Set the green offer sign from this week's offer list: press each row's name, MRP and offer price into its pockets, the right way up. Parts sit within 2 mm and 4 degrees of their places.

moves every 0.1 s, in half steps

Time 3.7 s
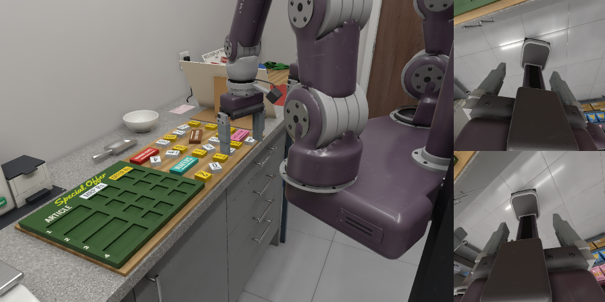C527 R552591475500600500577500564094e591482449 L507598434499600500577501564094e526484400

R501498498 L501498498
B503499499
B510495498
B520489495
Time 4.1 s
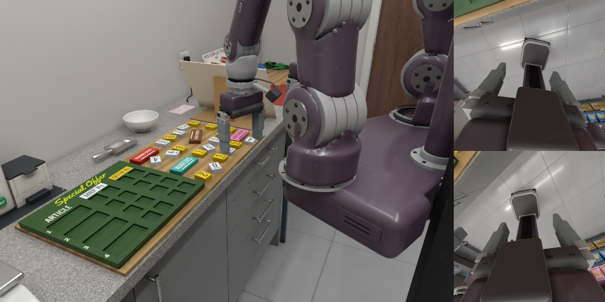C527 R552590476500600501577500563094e591482450 L506598436499600501577500564094e525484402

R501502507 B531483492
B541478490
B548475489
B553472487
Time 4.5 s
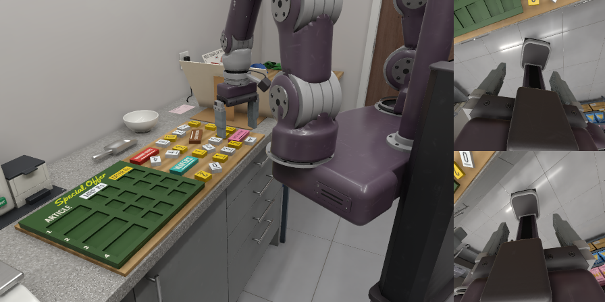C527 R550591498500600500579500561094e589482468 L504598460499600500579500561094e522484421

B558469486
B560467485
B560467485
B558469486
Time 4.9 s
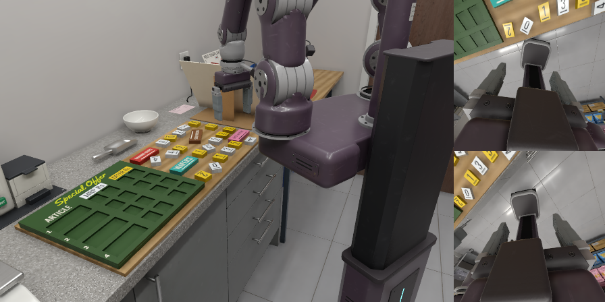C527 R550591528500600500582500558094e587482495 L501598491499600500582500558094e519484451

B555471487
B549474488
B542478490
B533483492
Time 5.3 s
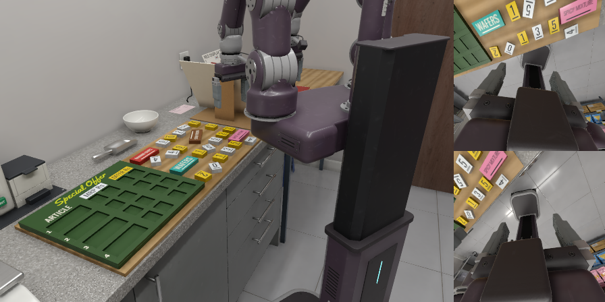C527 R550591551500600500584500555094e586482518 L501598516499600500583501555094e516484476

B523488494
B513493497
hold
hold
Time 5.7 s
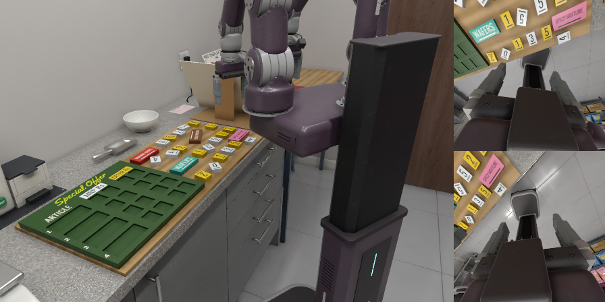C527 R550591556500600500584500554094e587482525 L501598521499600500584501554094e516484484

hold
hold
hold
hold
